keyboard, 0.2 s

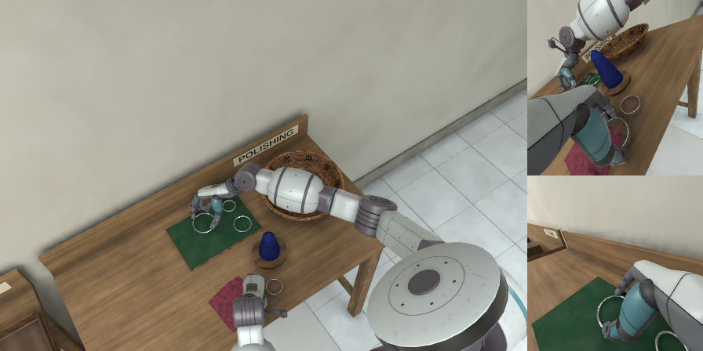R -273 1591 923, -29 81 -50, -86 1 51, 41, tips 22 16 153, 22 100 155, 9 55 84. L -77 1598 618, 0 100 1, 6 1 -100, 63, tips 22 -15 153, 30 -98 155, 5 -99 154. Base. Camera 1619, -3 82 57, 100 4 0

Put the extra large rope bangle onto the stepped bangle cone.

R> r1 s1 z10 thumb 0 -3 0 index 0 3 0 middle 0 -1 6 L> x15
